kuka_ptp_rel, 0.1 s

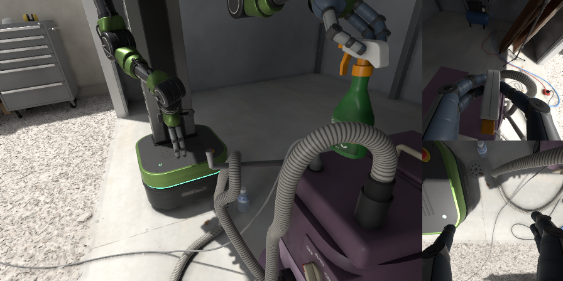R joints -20 9 67 14 -114 21, 409 -76 496, 0 0 -100, 100 0 0, 126, tips 0 -75 146, 12 74 147, -12 74 147. L joints 6 40 64 49 -67 62, 866 222 847, 77 1 -64, 2 -100 1, 18, tips 0 17 143, 12 -18 146, -12 -18 146. Torso joints 457. Camera 1194 -189 929, -83 27 -48, 35 93 -9

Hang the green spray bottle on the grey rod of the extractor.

L: PTP_REL {A1 -0.85, A2 -2.15, A3 4.27, A4 0.30, A5 -1.75, A6 1.41}
L: GRIP(3.3)
